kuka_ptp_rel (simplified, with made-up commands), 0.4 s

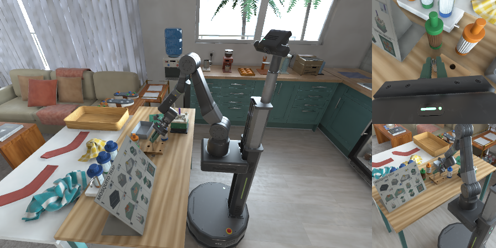R joints 16 36 106 80 38 57, 512 0 116, 55 47 -69, 64 -77 0, 11. Torso joints 514. Base. Camera 203 939 876, 7 -84 -55, -100 -8 0

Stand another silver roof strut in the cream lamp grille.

PTP_REL {A1 1.05, A2 -8.16, A3 1.67, A4 -7.44, A5 0.73, A6 10.78}
GRIP(7.8)
